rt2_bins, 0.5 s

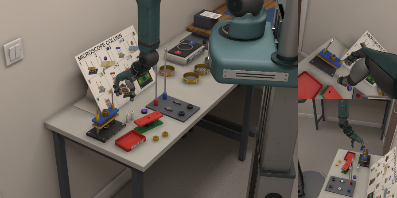R 477 -257 179, 0 0 -100, 84 -55 0, 53, tips 15 13 124, 24 80 125, 6 81 125. Base. Camera 172 1423 1220, 10 -84 -53, -99 -12 0

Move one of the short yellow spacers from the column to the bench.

0 196 161 161 127 129 157 113 128 128 128 128 128 128 128 128 128 128 128 128
